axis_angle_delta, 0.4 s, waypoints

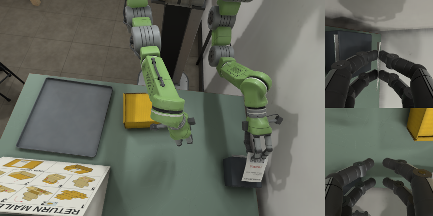R 601 54 154, -6 37 -93, -99 -16 0, 12, tips 18 -14 146, 18 14 146, -18 14 146, -18 -13 146. L 664 317 172, 79 24 -56, 58 1 82, 0, tips 18 5 145, 18 -7 146, -18 -6 146, -18 6 145. Base. Camera 808 -78 808, -42 6 -91, -8 99 10

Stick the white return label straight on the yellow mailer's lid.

right position: 0.0 0.1 0.0; index: 0.0 0.0 0.0; middle: 0.0 0.0 0.0; ring: 0.0 0.0 0.0
left position: 0.1 0.1 -0.1; rotation: 0.13 -0.98 0.17 0.1; thumb: 0.0 -0.6 -0.2; index: 0.0 1.0 -0.5; middle: 0.0 1.2 -0.6; ring: 0.0 -0.8 -0.4
base: -0.1 -0.3 0.0
